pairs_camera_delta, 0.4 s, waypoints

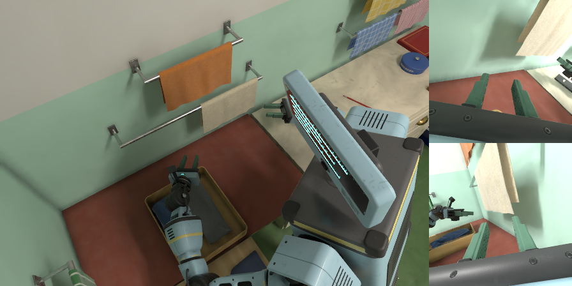R 237 -144 1352, -98 0 -17, -11 -81 58, 40. L -96 63 1235, 18 -68 71, 97 -1 -25, 40. Base. Camera 1220, -3 -55 -83

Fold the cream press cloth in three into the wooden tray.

R: position x=-11 y=-28 z=+20 rotation rx=+2.8 ry=+2.9 rz=-11.8 | L: position x=+34 y=-58 z=+33 rotation rx=+14.2 ry=-4.2 rz=+6.7 | base forward=+0 left=+0 turn_left=+0.0
